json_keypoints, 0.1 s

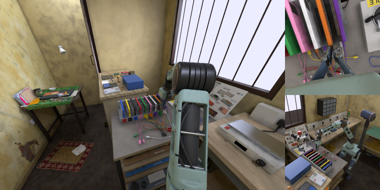R 569 -251 931, 22 0 -97, 0 -100 0, 6. Base. Camera 4 107 1391, 84 -27 -48, -31 -95 0
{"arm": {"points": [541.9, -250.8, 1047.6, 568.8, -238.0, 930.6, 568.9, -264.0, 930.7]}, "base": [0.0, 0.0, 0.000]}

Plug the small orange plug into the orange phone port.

{"arm": {"points": [547.0, -249.8, 1047.0, 576.4, -240.4, 930.6, 576.5, -260.4, 930.7]}}
